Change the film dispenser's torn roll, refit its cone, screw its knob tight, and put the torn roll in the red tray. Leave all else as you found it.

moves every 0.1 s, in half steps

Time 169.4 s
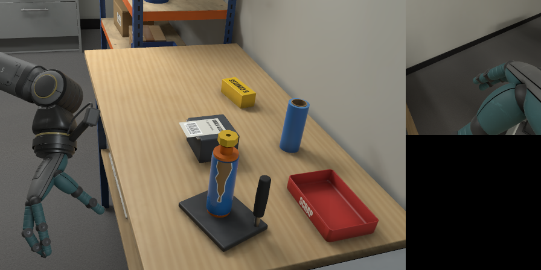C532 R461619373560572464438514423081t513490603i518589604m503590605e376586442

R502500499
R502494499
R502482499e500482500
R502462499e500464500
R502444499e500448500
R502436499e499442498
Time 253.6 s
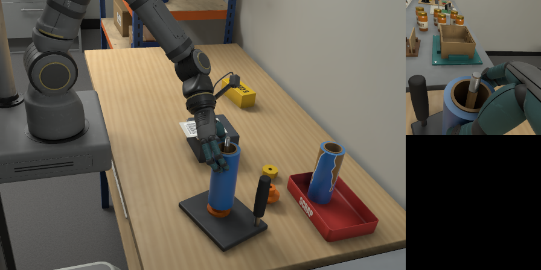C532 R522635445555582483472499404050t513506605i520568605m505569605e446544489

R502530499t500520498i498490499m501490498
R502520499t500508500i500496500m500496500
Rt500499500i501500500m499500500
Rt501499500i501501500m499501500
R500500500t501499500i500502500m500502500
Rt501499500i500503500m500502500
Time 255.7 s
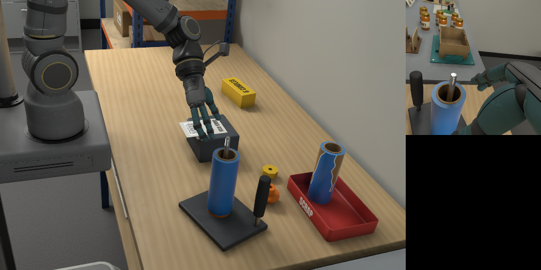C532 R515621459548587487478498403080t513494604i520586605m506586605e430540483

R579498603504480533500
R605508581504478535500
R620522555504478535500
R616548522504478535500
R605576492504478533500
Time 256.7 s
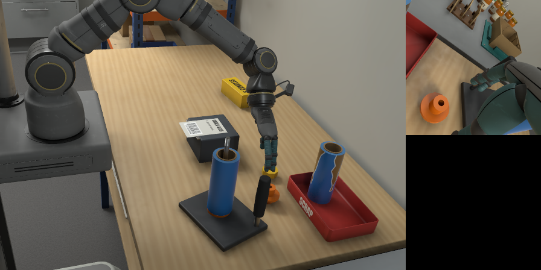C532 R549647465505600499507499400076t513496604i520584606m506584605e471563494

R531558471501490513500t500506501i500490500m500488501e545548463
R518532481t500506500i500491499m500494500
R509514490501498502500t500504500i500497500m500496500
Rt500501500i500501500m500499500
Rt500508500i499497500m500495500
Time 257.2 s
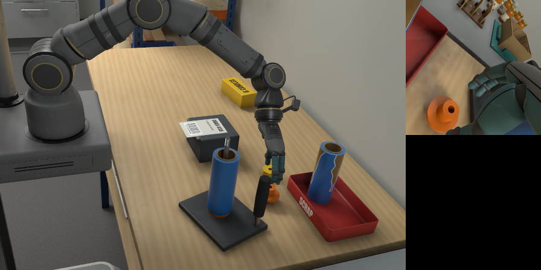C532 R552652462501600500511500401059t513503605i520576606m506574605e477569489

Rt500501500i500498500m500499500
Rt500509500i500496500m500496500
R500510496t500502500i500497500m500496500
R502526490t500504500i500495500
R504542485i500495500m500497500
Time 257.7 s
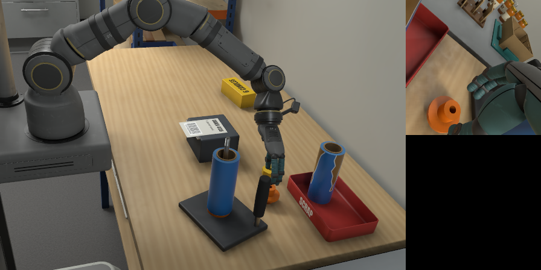C532 R552655462501600500511500401047t513510605i520570605m506569605e477569489

R504552485t500504500i500499500
R503552488t500501500i500498500m500497500
R501546493t500504500i500495500m500495500
R501532497t500504500i500495500m500495500
Ri500495500m500495500
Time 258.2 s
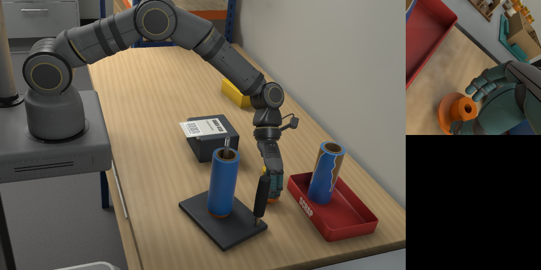C532 R553664460501600500511500401037t513514605i520564605m506563605e481575488

Rt500504500i500495500m500495500
Rt500504500i500495500m500495500
R500500500t500505500i500495500m500495500
Rt500505500i500494500m500495500
Rt500505500i500494500m500495500
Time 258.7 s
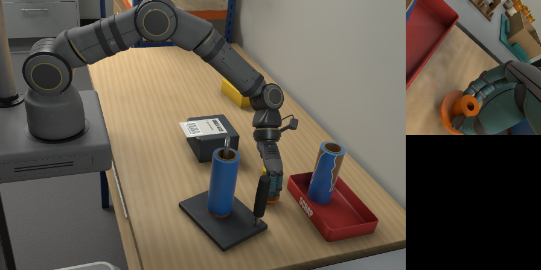C532 R553664460501600500511500401024t513520605i520557606m506556605e481575488

Rt500505500i500494500m500495500
Rt500502500i500499500m500499500
Rt500507498i499497499m500498499
Rt501513496i499495498m500496497
Rt501515496i499493498m499494497
R500496500
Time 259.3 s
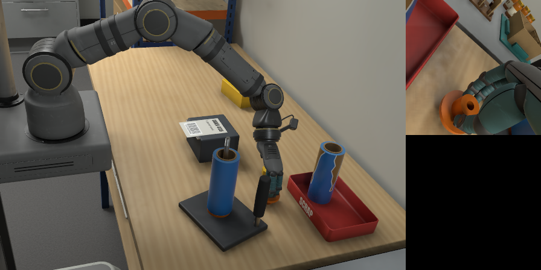C532 R553664460501600500511500401021t513522604i520555605m506555605e481575488

R499478498t501514496i499492498m500493498
R497454499m500493498
R491422495
R483398492500502500500
R471382484500504500500e452432495
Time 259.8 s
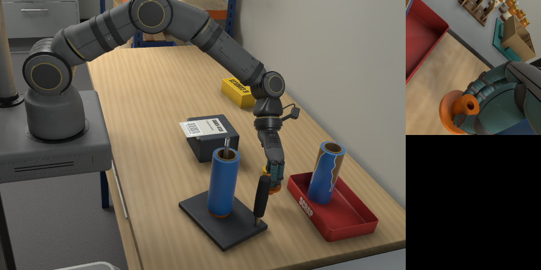C532 R552654460501600500511500401020t513522604i520555606m505555605e477569487

R461376480
R456374478501506502500
R453374477
R452374475501506502500
R450374476501506502500
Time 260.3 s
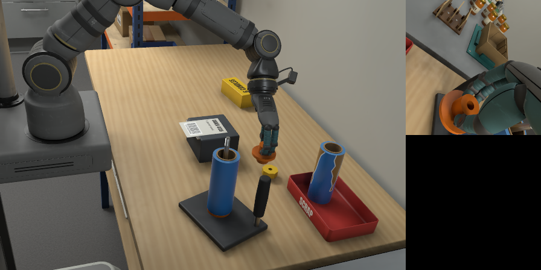C532 R543629455501600500507500400020t513522604i520555606m505555605e465555485

R450376476500506500500
R448384475500506500500
R439408470
R428436464499506503500
R425464463
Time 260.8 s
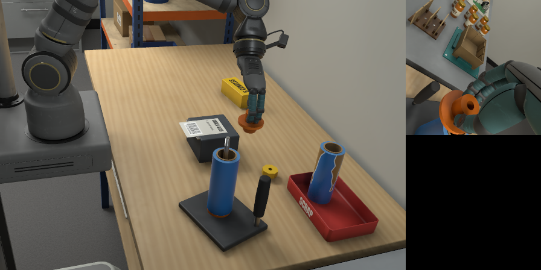C532 R532608450501600500504500400020t513522604i520555606m505555605e451546483

R433486466
R453506477500502500500
R474520485
R489520494
R497512497
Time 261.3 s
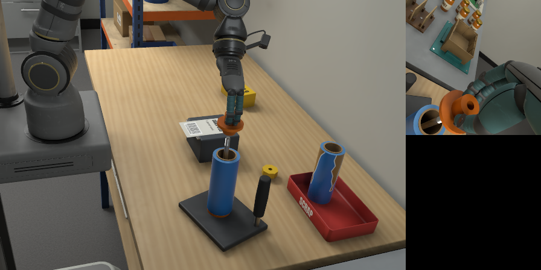C532 R522608445501600500502500400020t513522604i520555606m505555605e443543482

hold
hold
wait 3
R504500500
hold
hold
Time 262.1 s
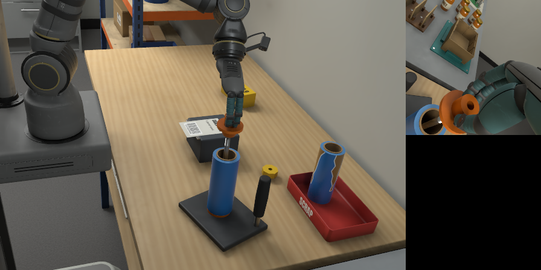C532 R522609445501600500502500400020t513522604i520555606m505555605e443543482

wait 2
R500502500
R501506502
R499510503
R501510502
R501510502
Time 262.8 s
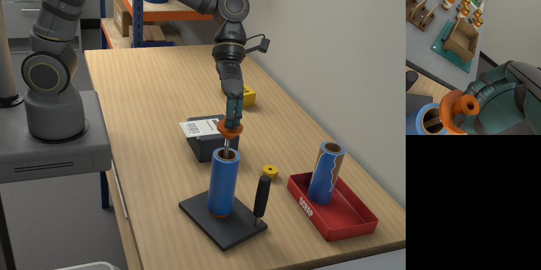C532 R522610445501600500502500400020t513522604i520555606m505555605e443543482

R502508499
R500510500
R500510500
R500510500
R502510499
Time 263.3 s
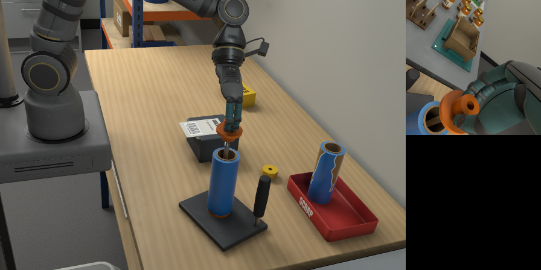C532 R522612445501600500502500400020t513522604i520555606m505555605e444543482

R502508499
hold
hold
hold
R500516500
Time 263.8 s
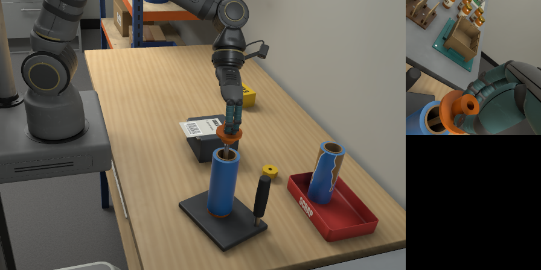C532 R522613445501600500502500400020t513522604i520555606m505555605e444543482

R500532500
R500546500t500513497i498491498
R502550499
R500548500
R502540499
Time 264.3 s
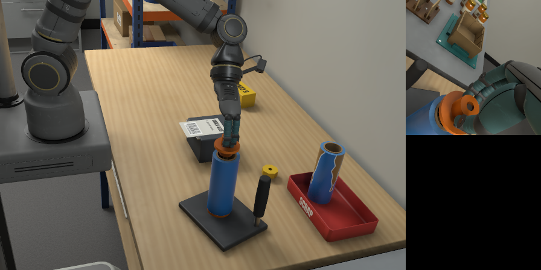C532 R522622445500600500502500400020t512522605i519555606m505554605e447544482

R500532500
R502524499t501511497i500494498m500496498
Rt500504499i500498499m500499499
Rt500499500i500501500m500501500
Rt500499500i499501500m500501500
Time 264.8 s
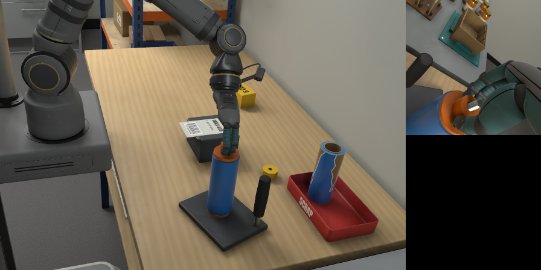C532 R522626445501600500502500400023t512520605i520556606m505555605e449545482

Rt500498500i499502500m500502500
R500500500t500498500i500503500m500502500
Rt501495500i500507500m500506500
Rt501490500i500511500m500511500
Rt501487500i500514500m500515500
Rt500490500
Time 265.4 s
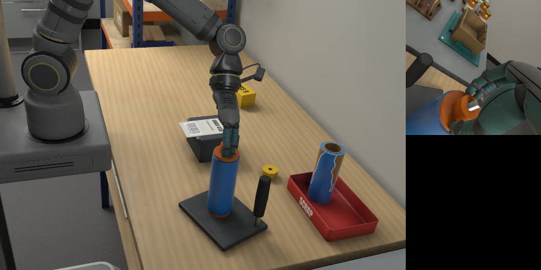C532 R522626445501600500502500400043t513511605i519567606m505566605e449545482

hold
Rt500498500i501502500
R502492499t500498500i501503500m500503500
R500472500m500502500
R503450503500498500500
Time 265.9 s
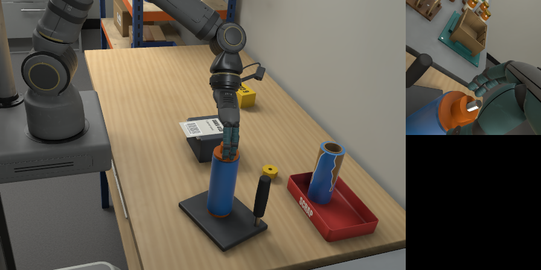C532 R522625445501600500502500400057t513505605i520574606m505574605e448545482

R510432513500490500500
R519432524500480500500
R528454536500468500500
R536484543500458500500
R539514544500454500500
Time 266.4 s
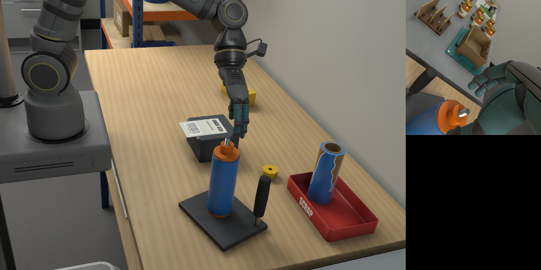C532 R526614450501600500517500401058t512504605i520575606m505574605e444543482

R538536542500452500500
R535548541500450500500
R533552540500450500500
R532552539500450500500
R532552539500450500500
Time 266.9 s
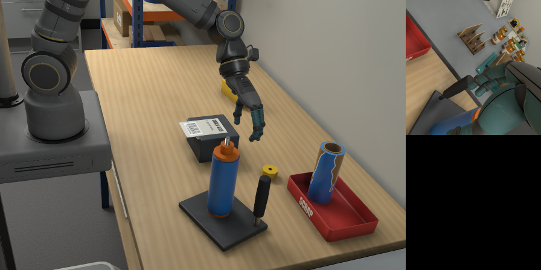C532 R533623459500600500549500413058t512504605i520575606m505574605e446544483

R532554539500452500500
R534554538500452500500
R534552538500452500500
R534552538500450500500e528512505
R532552539502450499500
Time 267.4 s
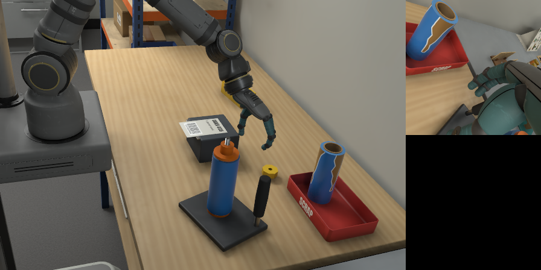C532 R540634466500600499576500435058t512504605i520575606m505574605e451546483

R532552539502450499500
R532554539502452499500
R534552538499452498500
R535552540499450498500
R532552539500450500500
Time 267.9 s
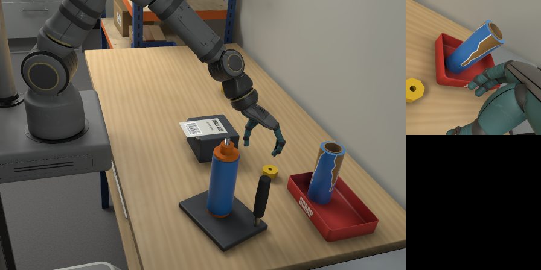C532 R547644474500600500594499465058t512504605i520575606m505574605e458550482

R532554539500450500500
R531552537500452500500
R530548535502456499500
R526540530502462499500
R521532524502470499500
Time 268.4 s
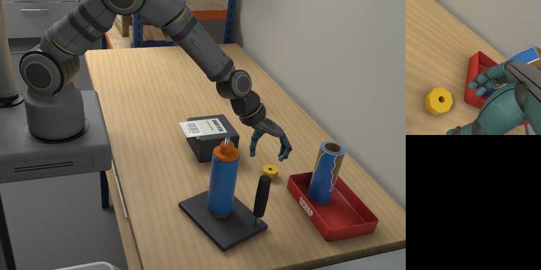C532 R553655482500600500600500497058t512504605i520575606m505574605e467557474

R514522518500478500500
R508512509
R504504505500494500500
hold
R500500500
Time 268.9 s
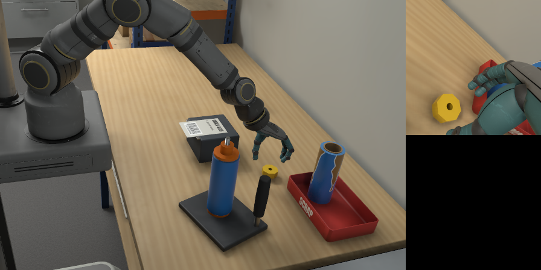C532 R555658484500600500600500507058t512504605i520575606m505574605e469560470

hold
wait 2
R508516503i500499499m500499500
R514534507t500503500i499500500m500498500
R517550510t500501500m500499500
R517554508t500503500i500499500m500498500
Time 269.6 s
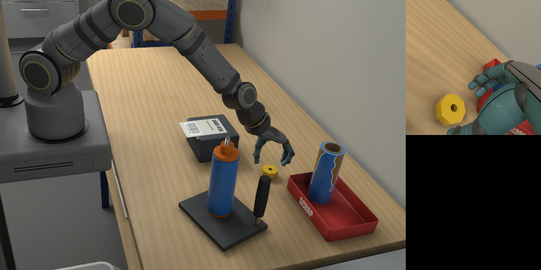C532 R556662485500600500600500507056t513506605i520575606m505573605e472563472

R511550504t500507500i500495500m500496500
R504540500t500504500i500497500m500495500
R502526499t500503500i500496500m500495500
Rt500503500i500496500m500495500
Rt500503500m500495500
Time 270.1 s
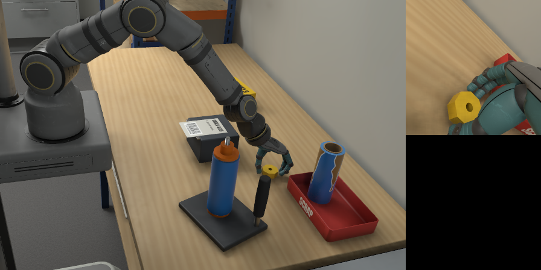C532 R557669486500600500600500507046t513510605i520570606m505567605e476568476

Rt500503500i500495500m500495500
Rt500504500i500495500m500495500
Rt500504500i500495500m500495500
Rt500501500i500495500m500498500
Rt500499500i500495500m500501500
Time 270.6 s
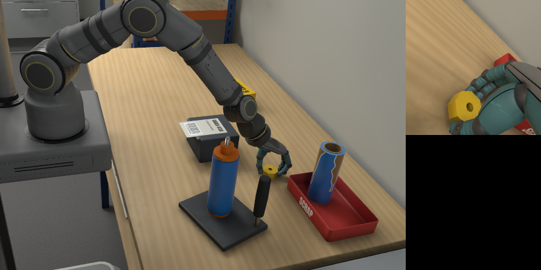C532 R557670486500600500600500507037t513513605i520563606m505562605e476568476

Ri500494500m500501500
Rt500506499i500498499m500497499
Rt501513498i500497499m500494499
R500488500t501518497i499496499m500492498
R500466500t501516497i499494499
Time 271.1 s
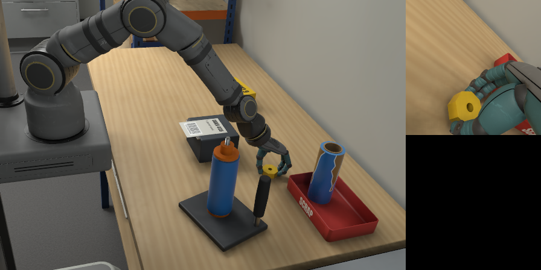C532 R557669486500600500600500507035t513514605i520562605m505561605e476567476

R496438495498496494500i499493499m500492498
R489414490496488486500
R480406485494478481500
R475408478490472476500
R471418473488466472500e436446488
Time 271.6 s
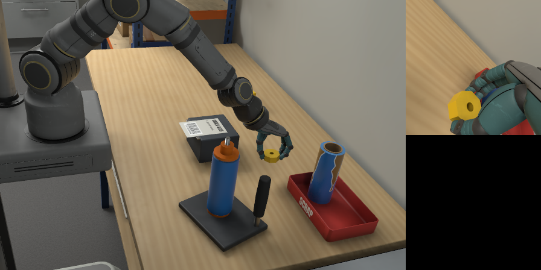C532 R555654483509600497598491516034t513515604i520562605m506561605e467558472

R470422471487466471500e438452492
R468426472487464469500e438458488
R470426471487464469500e439462489
R469426470487464469500
R469424470487462471500
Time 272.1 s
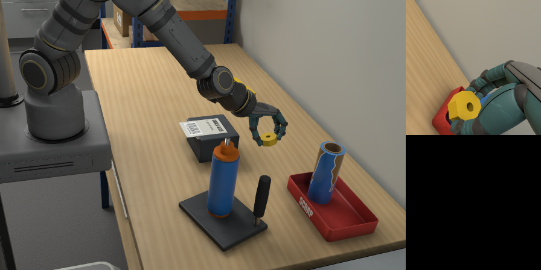C532 R550638477532594493587473541034t513515604i520562605m506561605e454549471

R467424464489460474500
R462424458490458482500
R456428449491456493500
R452436444492456506500
R450446441491458519500
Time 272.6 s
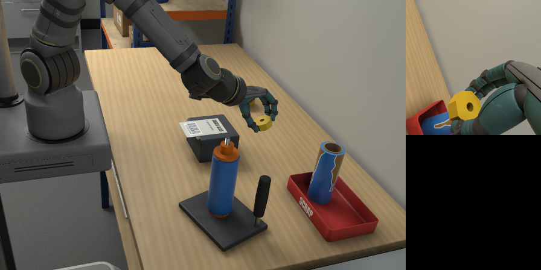C532 R543623469545589498567468567034t513515604i520562605m506561605e444545470

R452456438493462529500
R454462439493464534500
R454466439492466536500
R457468440492466536500
R457468440492466536500
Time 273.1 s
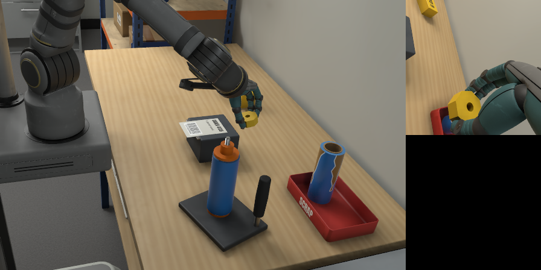C532 R532615457525597502552485584034t513515604i520562605m506561605e445545467

R458468442494468535500
R460470448493470534500
R466476456495474528500
R475482467496480521500
R485488480497488514500
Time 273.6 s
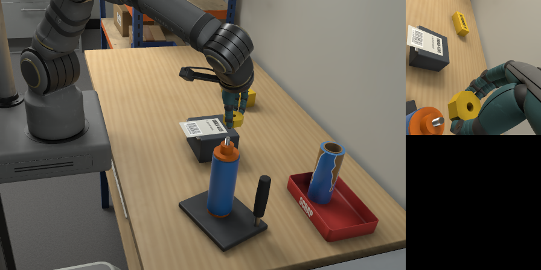C532 R524609447504600501536498593034t513515604i520562605m506561605e451549462

R493492490
hold
hold
hold
R500516500
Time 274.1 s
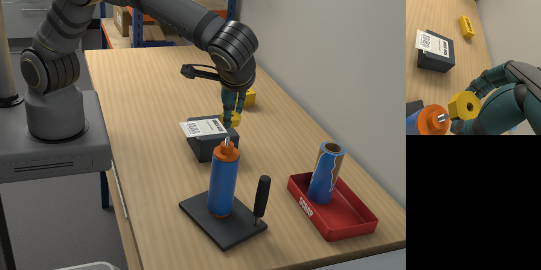C532 R523608446500600500534500594034t513515604i520562605m506561605e452550462

R500532500500498500500
R500540500
R502536499
hold
R501512502
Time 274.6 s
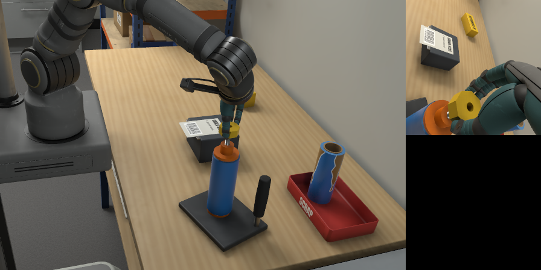C532 R523615446500600500533500594034t513515604i520562605m506561605e453551461

hold
R501500502
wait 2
R502500499
R502504499
R502506499
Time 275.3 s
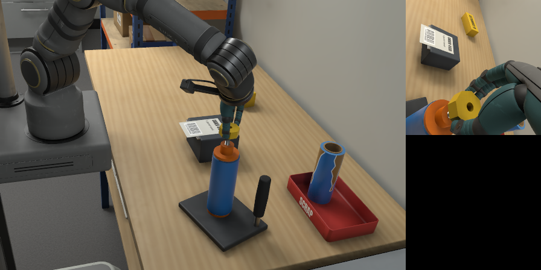C532 R523616446500600500533500594034t513515604i520562605m506561605e453551461

R500510500
R500512500
R500514500
R500514500
R500514500
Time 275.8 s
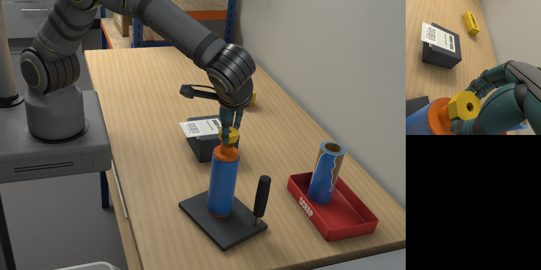C532 R523618446500600500533500594034t513515604i520562605m506561605e453551461

R500512500
hold
R502504499
R502500499
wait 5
R500500500500508500500
R499502498500520500500
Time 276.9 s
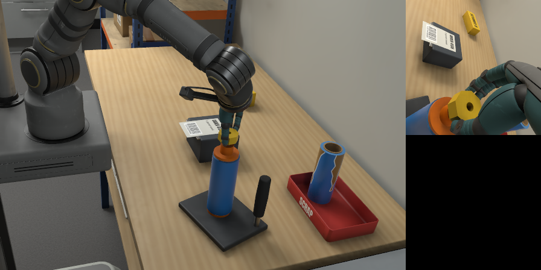C532 R523619446500600500534500594034t513515604i520562606m506561605e453551460

R499502498500544500500t502514497m499491497
R499502498500568500500
R500500500500596500500
R500500500500618500500
R500500500500630500500
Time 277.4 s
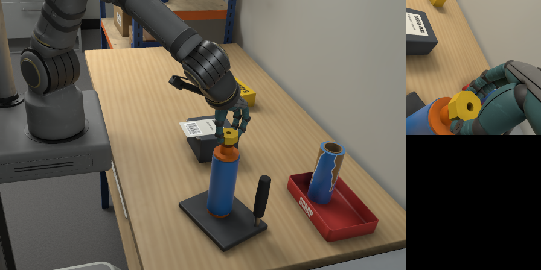C532 R523619445500600500574500567034t513515604i520561605m505561605e445545467

R498500501500634500500
R497500499500624500500
R497502499500612500500
R498502501500600500500
R498500501500590500500
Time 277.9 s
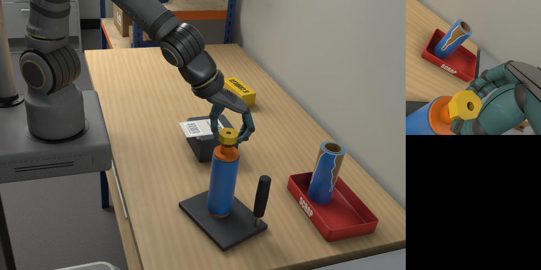C532 R522619445499600500599501489034t513516604i520562606m505562605e432541477

R499500503499584498500t501513498i500491498
R499500503499582498500
R500500504500588500500
R501500502500596500500
R501500502500608500500
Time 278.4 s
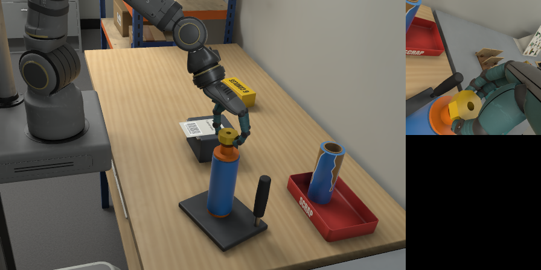C532 R522619445500600501576501435034t512516604i521562605m505563605e432540480

R501500502497620499500
R501500502497630499500
R503500501497634499500
R503500501498636501500
R502500504498638501500
